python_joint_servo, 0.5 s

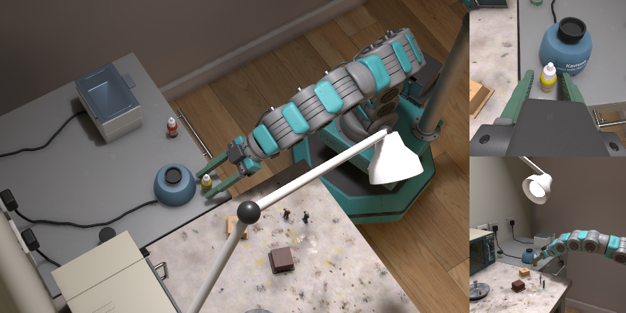R joints 20 2 -15 18 13 17 21, 669 -87 791, 69 -37 -62, -47 -88 0, 44. Torso joints 102. Camera 1243 450 2403, -37 -29 -88, -65 76 2
arm.servo_j([0.355, 0.028, -0.253, 0.316, 0.222, 0.296, 0.365])
arm.gripper.move(0.044)
torso.move(0.102)

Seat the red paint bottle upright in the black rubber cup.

arm.servo_j([0.318, 0.003, -0.244, 0.342, 0.227, 0.289, 0.334])
